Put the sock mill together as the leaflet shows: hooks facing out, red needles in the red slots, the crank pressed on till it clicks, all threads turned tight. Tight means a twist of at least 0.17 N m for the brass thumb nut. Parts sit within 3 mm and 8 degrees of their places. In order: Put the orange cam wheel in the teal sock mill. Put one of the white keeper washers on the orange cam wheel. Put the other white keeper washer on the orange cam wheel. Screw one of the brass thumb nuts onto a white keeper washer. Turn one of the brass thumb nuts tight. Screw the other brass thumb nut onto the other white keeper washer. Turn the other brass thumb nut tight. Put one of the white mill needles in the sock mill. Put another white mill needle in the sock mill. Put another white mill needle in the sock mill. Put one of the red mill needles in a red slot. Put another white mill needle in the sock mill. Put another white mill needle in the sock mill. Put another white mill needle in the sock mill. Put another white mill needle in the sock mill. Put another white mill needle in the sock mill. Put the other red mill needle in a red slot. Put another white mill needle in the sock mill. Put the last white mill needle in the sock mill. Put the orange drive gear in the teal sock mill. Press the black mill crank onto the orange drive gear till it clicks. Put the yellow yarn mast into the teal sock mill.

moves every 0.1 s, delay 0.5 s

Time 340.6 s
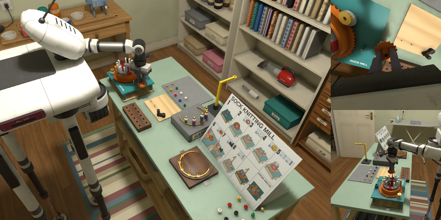C544 R465735557501600499593499463020e376678547

R498513503
R500508500
hold
hold
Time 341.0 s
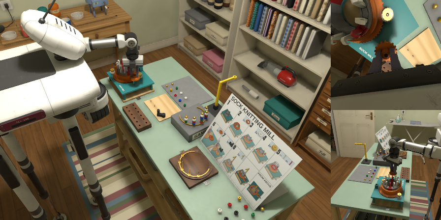C544 R455731565501600499600499502020e368677542

hold
R500501499
R501502499
R501504499
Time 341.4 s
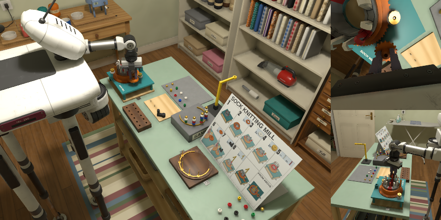C544 R453736566501600499600499505020e367679541

R500505500
R500508500
R500511500
R500515501
R500516500
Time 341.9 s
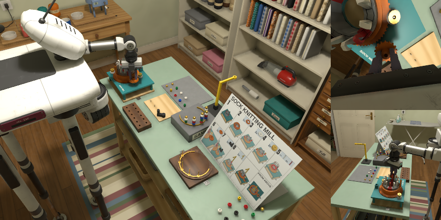C544 R454736566501600499600499505020e367679541

R500513500
R500508500
R500504500
hold
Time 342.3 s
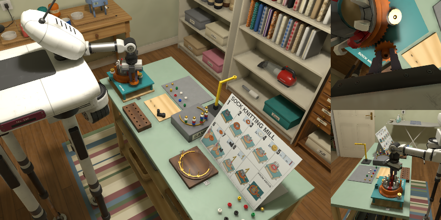C544 R454740566501600499600499505020e366680542

hold
R500501500500500500515
hold
hold
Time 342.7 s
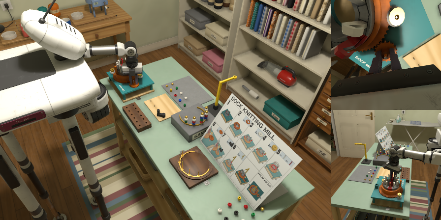C544 R454745566501600499600499505020e366683543

hold
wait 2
R500494500
R500484500
R502475497500505500500
